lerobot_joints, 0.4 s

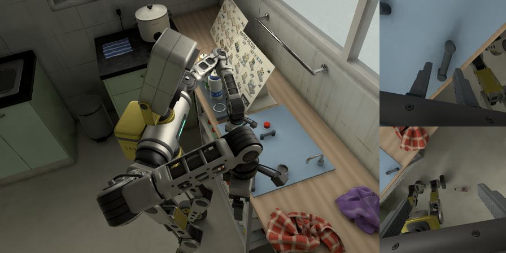R joints -16 138 43 92 -42 102 -147, 368 -270 479, 0 0 -100, 0 -100 0, 110. L joints 60 73 -87 137 -115 79 35, 271 252 74, 0 0 -100, -52 -85 0, 36. Torso joints 445. Base. Camera 412 -639 1158, -26 63 -74, 96 26 -12
{"right_j1.pos": -16.0, "right_j2.pos": 138.1, "right_j3.pos": 43.2, "right_j4.pos": 92.3, "right_j5.pos": -42.3, "right_j6.pos": 102.1, "right_j7.pos": -146.7, "right_grip.pos": 100, "left_j1.pos": 59.9, "left_j2.pos": 73.4, "left_j3.pos": -86.6, "left_j4.pos": 137.4, "left_j5.pos": -114.8, "left_j6.pos": 79.3, "left_j7.pos": 34.7, "left_grip.pos": 32, "t1.pos": 445.3, "forward.pos": 0.0, "left.pos": 0.0, "turn_left.pos": 0.0}

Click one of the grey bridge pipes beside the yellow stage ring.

{"right_j1.pos": -16.0, "right_j2.pos": 138.1, "right_j3.pos": 43.2, "right_j4.pos": 92.2, "right_j5.pos": -42.2, "right_j6.pos": 102.1, "right_j7.pos": -146.8, "right_grip.pos": 100, "left_j1.pos": 59.3, "left_j2.pos": 72.4, "left_j3.pos": -87.1, "left_j4.pos": 137.8, "left_j5.pos": -116.3, "left_j6.pos": 79.3, "left_j7.pos": 35.7, "left_grip.pos": 32, "t1.pos": 445.3, "forward.pos": 0.0, "left.pos": 0.0, "turn_left.pos": 0.0}
